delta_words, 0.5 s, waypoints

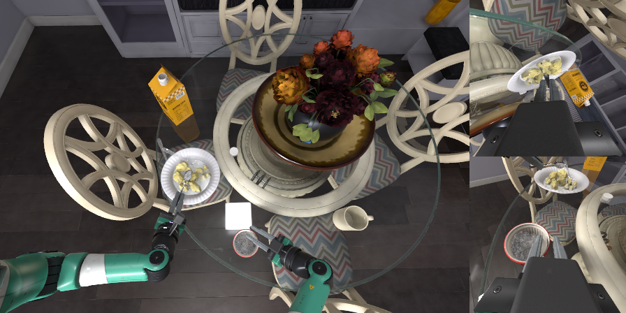R 61 757 10, -67 59 44, 57 3 82, 22. L -194 719 130, 1 58 82, -89 -38 27, 7. Base. Head 42 69. Camera 801, 0 93 36, 100 0 0

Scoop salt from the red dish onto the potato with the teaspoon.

R up 1 L left 4 up 2 away 3 cw 8 tipleft 22 close 3 B500500500
